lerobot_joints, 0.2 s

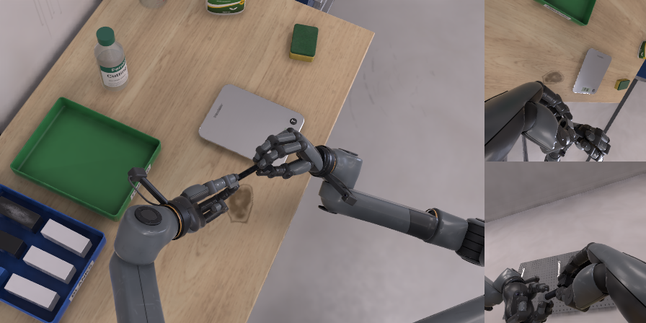R joints 31 14 -48 94 0 30 70, 488 183 254, -8 100 4, 39 -1 92, 7, tips 17 37 123, 25 61 124, 6 60 124, -14 43 57. L joints 22 127 -44 117 1 53 -114, 478 255 255, 23 -97 0, -17 -4 99, 12, tips 17 -33 123, 25 -61 124, 6 -62 124, -13 -40 64. Torso joints 656. Camera 88 456 1223, 39 -22 -89, -35 -93 8
{"right_j1.pos": 31.1, "right_j2.pos": 13.6, "right_j3.pos": -47.8, "right_j4.pos": 93.9, "right_j5.pos": -0.2, "right_j6.pos": 29.8, "right_j7.pos": 69.8, "right_grip.pos": 7, "right_thumb_x.pos": 17.0, "right_thumb_y.pos": 37.1, "right_thumb_z.pos": 122.9, "right_index_x.pos": 24.8, "right_index_y.pos": 60.7, "right_index_z.pos": 124.1, "right_middle_x.pos": 5.6, "right_middle_y.pos": 60.5, "right_middle_z.pos": 123.5, "right_ring_x.pos": -13.6, "right_ring_y.pos": 43.1, "right_ring_z.pos": 56.8, "left_j1.pos": 21.9, "left_j2.pos": 126.5, "left_j3.pos": -43.6, "left_j4.pos": 116.8, "left_j5.pos": 1.4, "left_j6.pos": 53.4, "left_j7.pos": -113.7, "left_grip.pos": 12, "left_thumb_x.pos": 16.9, "left_thumb_y.pos": -32.8, "left_thumb_z.pos": 122.8, "left_index_x.pos": 24.8, "left_index_y.pos": -60.6, "left_index_z.pos": 123.8, "left_middle_x.pos": 5.6, "left_middle_y.pos": -61.6, "left_middle_z.pos": 124.3, "left_ring_x.pos": -13.2, "left_ring_y.pos": -40.2, "left_ring_z.pos": 64.0, "t1.pos": 656.0}

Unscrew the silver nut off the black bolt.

{"right_j1.pos": 37.7, "right_j2.pos": 10.7, "right_j3.pos": -47.6, "right_j4.pos": 80.1, "right_j5.pos": -2.8, "right_j6.pos": 50.9, "right_j7.pos": 58.2, "right_grip.pos": 0, "right_thumb_x.pos": 20.7, "right_thumb_y.pos": 60.2, "right_thumb_z.pos": 112.9, "right_index_x.pos": 23.8, "right_index_y.pos": 46.0, "right_index_z.pos": 118.3, "right_middle_x.pos": 4.6, "right_middle_y.pos": 51.0, "right_middle_z.pos": 119.3, "right_ring_x.pos": -13.5, "right_ring_y.pos": 43.2, "right_ring_z.pos": 56.8, "left_j1.pos": 12.7, "left_j2.pos": 118.2, "left_j3.pos": -29.9, "left_j4.pos": 107.7, "left_j5.pos": -7.6, "left_j6.pos": 65.1, "left_j7.pos": -93.2, "left_grip.pos": 0, "left_thumb_x.pos": 19.9, "left_thumb_y.pos": -56.7, "left_thumb_z.pos": 113.8, "left_index_x.pos": 23.9, "left_index_y.pos": -50.6, "left_index_z.pos": 120.5, "left_middle_x.pos": 5.6, "left_middle_y.pos": -49.0, "left_middle_z.pos": 118.6, "left_ring_x.pos": -13.2, "left_ring_y.pos": -40.2, "left_ring_z.pos": 61.1, "t1.pos": 656.1}
